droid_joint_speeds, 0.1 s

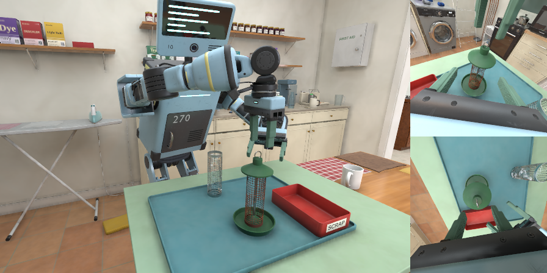R joints 124 11 -86 49 -84 99 141, 636 -108 276, -1 5 -100, -98 20 2, 56. L joints 74 22 -48 98 -119 49 -8, 592 -30 203, 45 -80 -40, -87 -49 -1, 92. Torso joints 432. Base. Camera 1006 -586 439, -77 58 -25, 60 80 0

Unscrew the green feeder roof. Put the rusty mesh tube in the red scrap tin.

[0.03, -0.12, -0.10, -0.20, -0.07, 0.08, 0.15, 0.49, 0.03, -0.07, -0.06, -0.07, -0.05, 0.06, 0.03, 0.16, 0.000, 0.000, 0.000, 0.00]
